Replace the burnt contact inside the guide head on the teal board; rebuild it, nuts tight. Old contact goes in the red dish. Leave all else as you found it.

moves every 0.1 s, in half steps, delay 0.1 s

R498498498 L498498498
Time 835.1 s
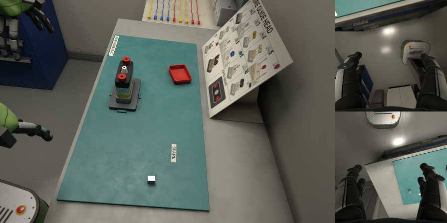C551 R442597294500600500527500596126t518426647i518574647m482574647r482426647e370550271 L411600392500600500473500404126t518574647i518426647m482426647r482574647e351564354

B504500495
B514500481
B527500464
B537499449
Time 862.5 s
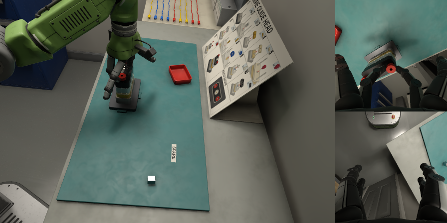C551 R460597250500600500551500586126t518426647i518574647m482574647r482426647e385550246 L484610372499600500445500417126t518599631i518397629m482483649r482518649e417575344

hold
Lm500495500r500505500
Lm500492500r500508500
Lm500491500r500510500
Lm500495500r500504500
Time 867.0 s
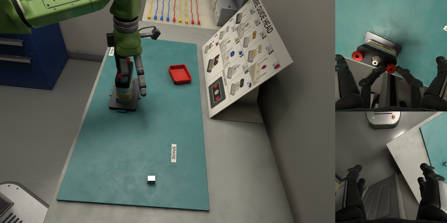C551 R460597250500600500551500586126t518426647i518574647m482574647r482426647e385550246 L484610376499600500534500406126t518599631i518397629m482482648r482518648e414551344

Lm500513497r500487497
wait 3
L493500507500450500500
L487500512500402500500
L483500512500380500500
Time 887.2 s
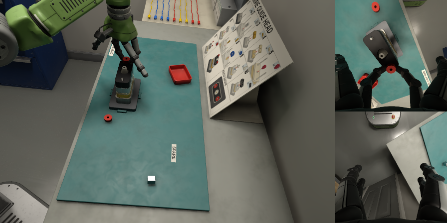C551 R460597250500600500551500586126t518426647i518574647m482574647r482426647e385550246 L479610391500600500411500546126t518599631i518397629m482483649r482518649e416571352

L516500500500380500500
L515500504500380500500e517500510
L513500509500378500500
L509500511500386498500
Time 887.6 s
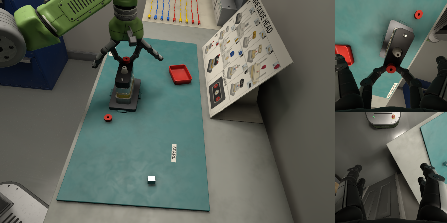C551 R460597250500600500551500586126t518426647i518574647m482574647r482426647e385550246 L483610391499600500408499461126t518599631i518397629m482483649r482518649e420571353

L503500508500428498500
L498500502500472498500
hold
hold
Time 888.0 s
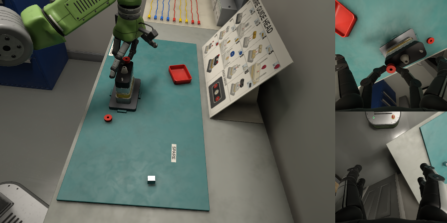C551 R460597250500600500551500586126t518426647i518574647m482574647r482426647e385550246 L484610393500600500443500418126t518599631i518397629m482483649r482518649e422572355

L496500498500502500500m500496500r500505500
Lm500493500r500508500
Lm500491500r500510500
Li500499499m500495500r500504500
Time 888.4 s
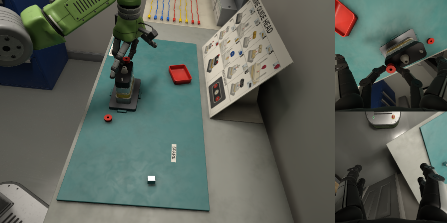C551 R460597250500600500551500586126t518426647i518574647m482574647r482426647e385550246 L484610393500600500443500418126t518599631i518397629m482480649r482521649e422572355

Lm500500499r500499499
Lm500502498r500497498
Lm500502498
hold
Lm500500499r500500499
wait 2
L491494493500550500500i500498498
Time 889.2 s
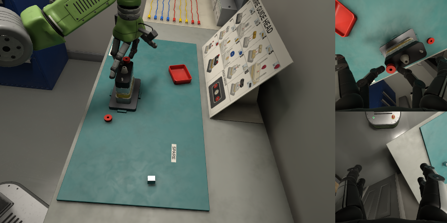C551 R460597250500600500551500586126t518426647i518574647m482574647r482426647e385550246 L484610393500600500442500418126t518599631i518398629m482477647r482523647e421572355

L485488490500600500500
L480488488500620500500
L479492492500622500500
L479498496500622500500
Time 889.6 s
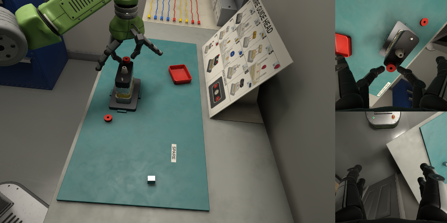C551 R460597250500600500551500586126t518426647i518574647m482574647r482426647e385550246 L482609391500600500407500462126t518599631i518398629m482477647r482523647e419571353

L478498503500622500500
L479498507500622502500
L481498508500622502500
L483498512500622502500
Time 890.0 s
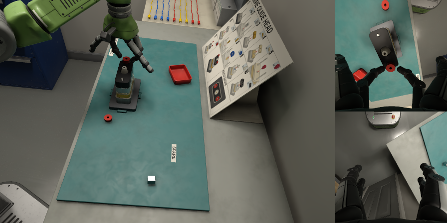C551 R460597250500600500551500586126t518426647i518574647m482574647r482426647e385550246 L478609391500600500413500549126t518599631i518398629m482477647r482523647e415568352

L488498516498622500500
L492498517500622500500
L494498517500620500500
L498498516500620500500
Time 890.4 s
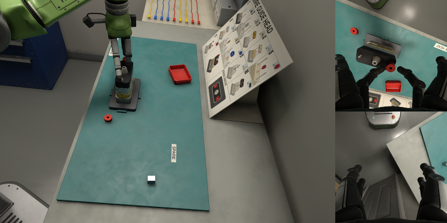C551 R460597250500600500551500586126t518426647i518574647m482574647r482426647e385550246 L476609395500600500484500599126t518599631i518398629m482477647r482523647e414564353

L502496518500622500500
L506498515500622500500
L510498513500622498500
L513498509500622498500
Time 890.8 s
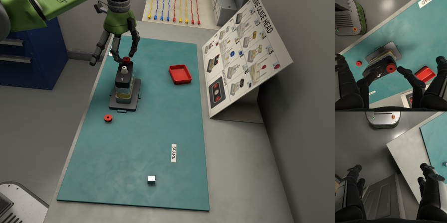C551 R460597250500600500551500586126t518426647i518574647m482574647r482426647e385550246 L477609398499600500567501575126t518599631i518398629m482477647r482523647e415559355

L515496504500622498500
L516496500500622498500
L516498496500622498500
L515498494502622498500
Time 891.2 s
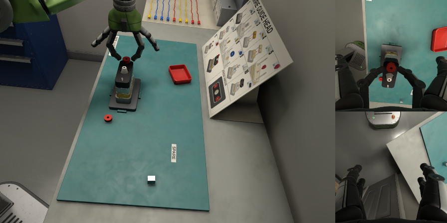C551 R460597250500600500551500586126t518426647i518574647m482574647r482426647e385550246 L481609400499600499600501495126t518599631i518398629m482477647r482523647e418554356

L513502490502620500500
L511504487500620500500
L506504485500614498500
L501504488500572498500
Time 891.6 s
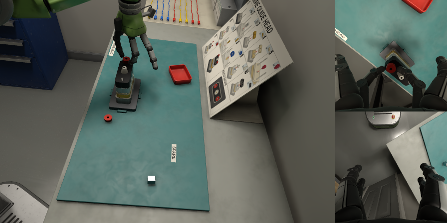C551 R460597250500600500551500586126t518426647i518574647m482574647r482426647e385550246 L484610398499600500559501419126t518599631i518398629m482477647r482523647e420550356

L497500494500528500500
hold
hold
Lm500510500r500492500
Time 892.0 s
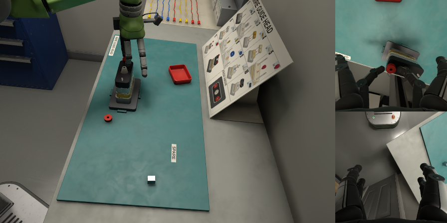C551 R460597250500600500551500586126t518426647i518574647m482574647r482426647e385550246 L485610396499600500529500404126t518599631i518398629m482477647r482523647e420549355

Lr500490500
Lm500510500r500490500
Lm500512498r500488499
Lm500514497r500487498
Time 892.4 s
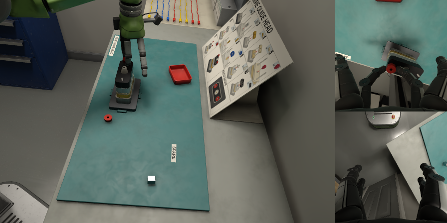C551 R460597250500600500551500586126t518426647i518574647m482574647r482426647e385550246 L485610397499600500529500404126t518599631i518398629m482482648r482519648e420549355

Lr500487497
hold
Lm500513496
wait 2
L493502505500450500500
L489502511500400500500
L484500514500378498500
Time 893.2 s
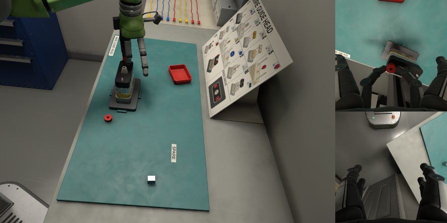C551 R460597250500600500551500586126t518426647i518574647m482574647r482426647e385550246 L485610397499600500541500409126t518599631i518398629m482483649r482518649e420549355

L481500510500378500500
L479502507500378500500
L478500503502376500500
L477500497502376500500
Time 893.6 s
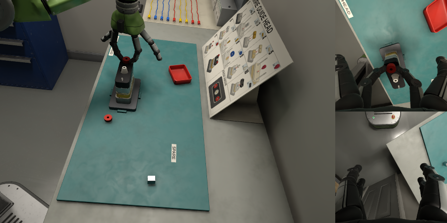C551 R460597250500600500551500586126t518426647i518574647m482574647r482426647e385550246 L482610399500600499596500474126t518599631i518398629m482483649r482518649e418554356

L479500492500376500500
L481502490500378500500e491518493
L482500486500376502500
L486500484500376502500
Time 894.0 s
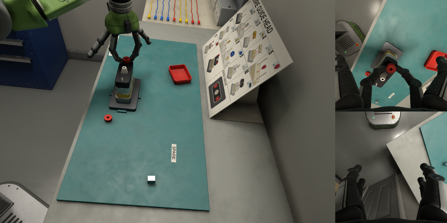C551 R460597250500600500551500586126t518426647i518574647m482574647r482426647e385550246 L478610399500600500581500559126t518599631i518397629m482483649r482518649e415559355

L490502481500376500500
L494500481500378500500
L498500480498378500500
L502502482498378500500
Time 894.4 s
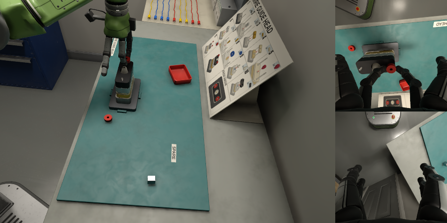C551 R460597250500600500551500586126t518426647i518574647m482574647r482426647e385550246 L476610395500600501504499600126t518599631i518397629m482483649r482518650e414564353

L506500483500378500500
L508500485500378500500
L513500486498378500500
L513500492498380500500
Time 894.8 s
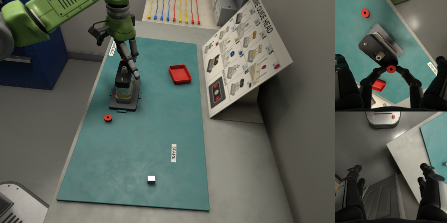C551 R460597250500600500551500586126t518426647i518574647m482574647r482426647e385550246 L478610392500600501425499566126t518599631i518397629m482483649r482518649e415569352

L516500496500380500500
L516500500500378500500
L514500502500378500500e519502508
L513500507500378498500e515498508
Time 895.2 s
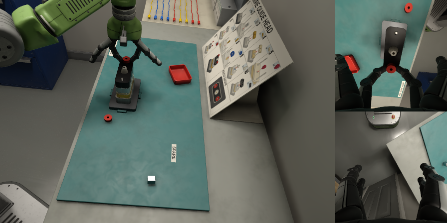C551 R460597250500600500551500586126t518426647i518574647m482574647r482426647e385550246 L482610391499600500401499483126t518599631i518397629m482483649r482518649e419571353

L511500511500386498500
L505500507500428498500
L498500502500472500500
hold
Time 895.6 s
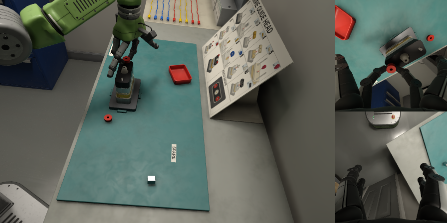C551 R460597250500600500551500586126t518426647i518574647m482574647r482426647e385550246 L484610393499600500439500421126t518599631i518397629m482483649r482518650e422571355

hold
Lm500496500r500502500
Lm500493500r500504500
Lm500491500r500505500
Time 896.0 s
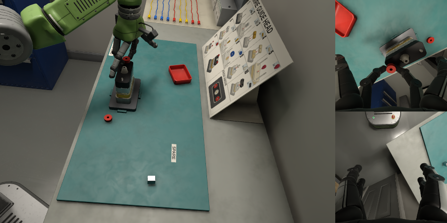C551 R460597250500600500551500586126t518426647i518574647m482574647r482426647e385550246 L484610393499600500441499419126t518599631i518397629m482481649r482519650e422571355

Lm500494500r500503500
Lm500499499r500501499
Lm500502498r500500498
Lr500500498
Lm500501499
hold
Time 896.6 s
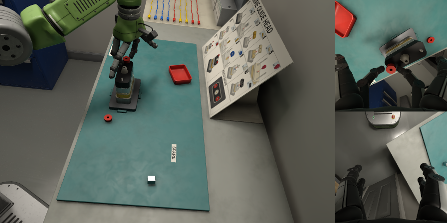C551 R460597250500600500551500586126t518426647i518574647m482574647r482426647e385550246 L484610393499600500441500419126t518599631i518397629m482477647r482522647e422571355

hold
L493492493500550498500r500500499
L485488490500600498500
L480490488500620500500
L479494492500620502500
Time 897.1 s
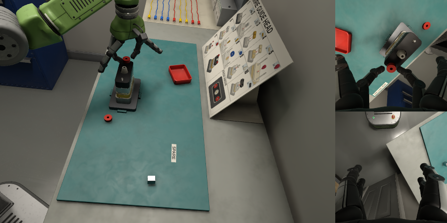C551 R460597250500600500551500586126t518426647i518574647m482574647r482426647e385550246 L483609391500600500411500454126t518599631i518397629m482477647r482522646e420571354

L477496497500622500500
L478498501498622500500
L479498507500622502500
L481498510500620500500
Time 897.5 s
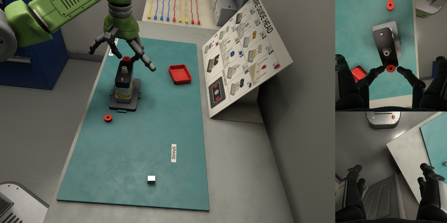C551 R460597250500600500551500586126t518426647i518574647m482574647r482426647e385550246 L479609391500600500408500540126t518599631i518397629m482477647r482522646e416568352

L483498512500620500500
L487498514500622500500
L492498517500622500500
L494498517500620500500
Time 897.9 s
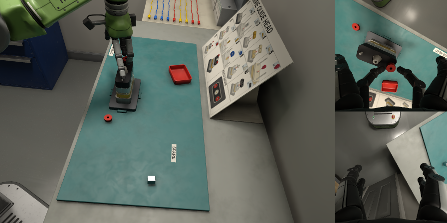C551 R460597250500600500551500586126t518426647i518574647m482574647r482426647e385550246 L476609394500600500474500597126t518599631i518397629m482477647r482522646e414565352

L498496518500620500500
L504496518502622500500
L508498515502622500500
L509498511500622500500
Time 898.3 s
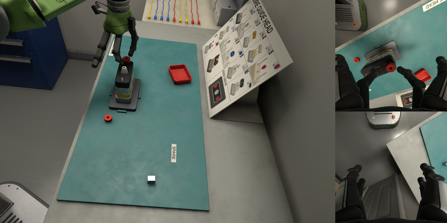C551 R460597250500600500551500586126t518426647i518574647m482574647r482426647e385550246 L477609398499600500559500581126t518599631i518397629m482477647r482522646e415560354

L511496509500620498500
L515498506500620498500
L516498502500622498500
L516498496500622500500
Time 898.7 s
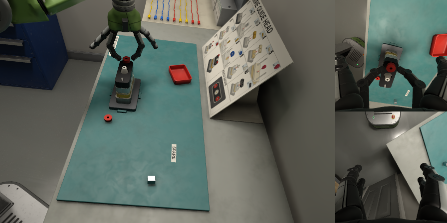C551 R460597250500600500551500586126t518426647i518574647m482574647r482426647e385550246 L480609400499600500600501506126t518599631i518397629m482477647r482522646e417555356

L513498492500620500500
L513500488500620498500
L511504487500622498500
L506506485500614498500e505498495
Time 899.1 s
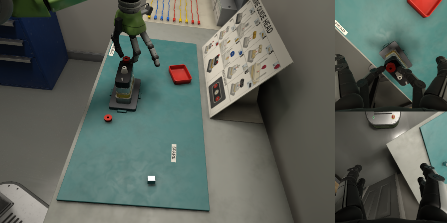C551 R460597250500600500551500586126t518426647i518574647m482574647r482426647e385550246 L484609398499600500567500426126t518599631i518397629m482477647r482522646e419550356

Re502492500 L501502490500572498500e504508498
hold
L498498498500504500500
hold
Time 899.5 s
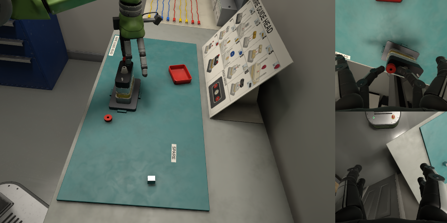C551 R460597250500600500551500586126t518426647i518574647m482574647r482426647e385549246 L485610396500600500530500405126t518599631i518397629m482477647r482522646e420550355

hold
Lm500508499r500491500
Lm500511500r500490501
Lm500510500r500491500
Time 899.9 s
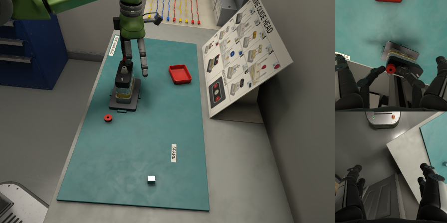C551 R460597250500600500551500586126t518426647i518574647m482574647r482426647e385550246 L485610396499600500530500405126t518599631i518397629m482480647r482519647e420550355

L496498500m500511499r500489499
Lm500514497r500486497
hold
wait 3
L493502505500450500500
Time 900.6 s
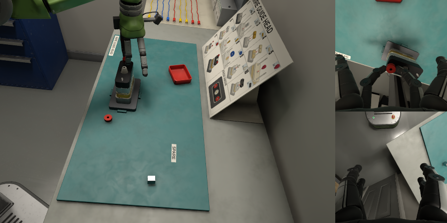C551 R460597250500600500551500586126t518426647i518574647m482574647r482426647e385550246 L485610396499600500530500405126t518599631i518397629m482482649r482518649e420550355

L487502512500400500500
L484502514500378500500
L481502510502378500500
L479500507502376500500
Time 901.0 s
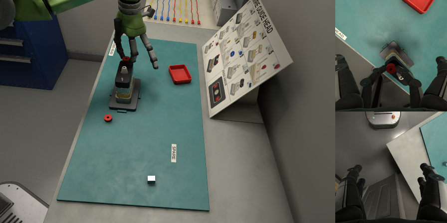C551 R460597250500600500551500586126t518426647i518574647m482574647r482426647e385550246 L484610399500600499576500435126t518599631i518397629m482482649r482517649e419553356

L478500503500376500500
L477502497500376500500
L479502492500378500500
L481502490500378502500
